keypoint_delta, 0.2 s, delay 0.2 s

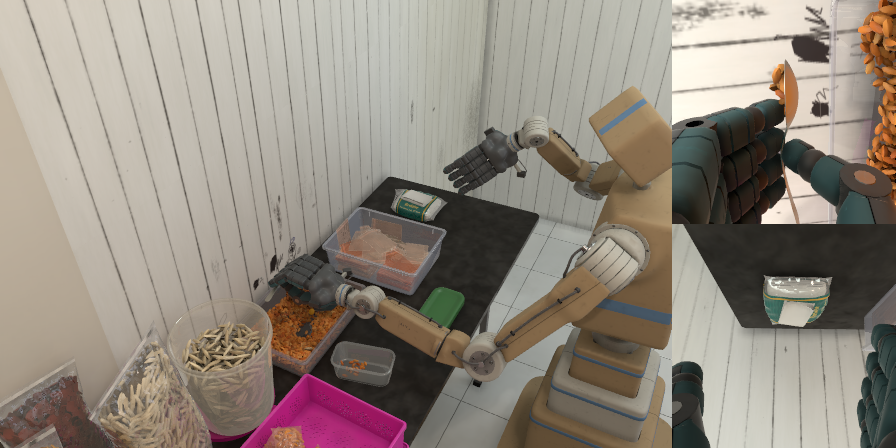R 376 1065 1779, -65 64 40, -52 0 -85, 156, tips 0 -96 181, 43 93 184, 14 93 184, -14 93 184, -43 93 184. L -213 1138 1333, -88 6 48, 1 100 -10, 0, tips 0 11 178, 43 -10 183, 14 -10 183, -14 -10 183, -43 -10 183. Camera 2031, -4 58 81, 100 6 0

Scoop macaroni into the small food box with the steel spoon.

R500500500 L517482494487479476489479473t500480490i500508496m500510496r500510496l500509496
